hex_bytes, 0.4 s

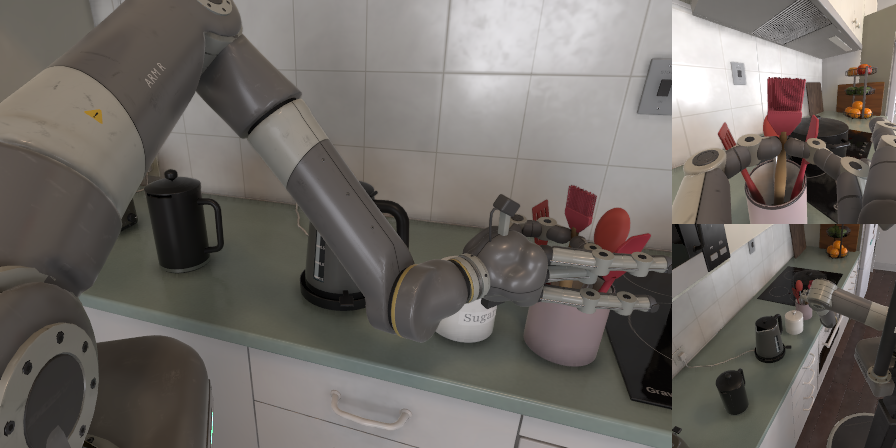R 337 261 545, 92 -11 39, 40 11 -91, 3, tips 0 -15 157, 30 113 166, 0 11 160, -30 113 166. Camera 479, 0 40 92, 100 1 0

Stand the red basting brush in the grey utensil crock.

5FF84B81B8C675879EFFF800800800800800800800800800800800800
